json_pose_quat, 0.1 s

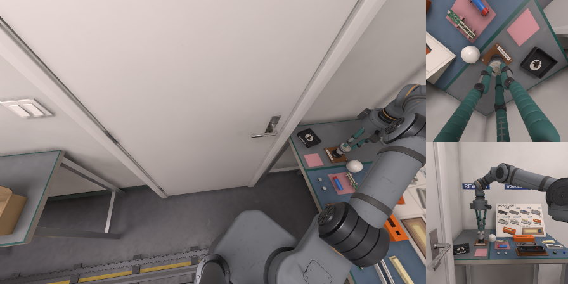R 720 -28 117, 0 0 -100, -72 69 0, 24. Base. Camera -8 213 793, 40 34 -85, 64 -77 0
{"arm": {"position": [0.720, -0.028, 0.117], "rotation": [0.000, -0.392, 0.920, -0.002], "gripper": 0.024}, "base": [0.000, 0.000, 0.000]}

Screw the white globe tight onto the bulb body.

{"arm": {"position": [0.718, -0.045, 0.137], "rotation": [0.000, -0.376, 0.927, 0.000], "gripper": 0.062}}
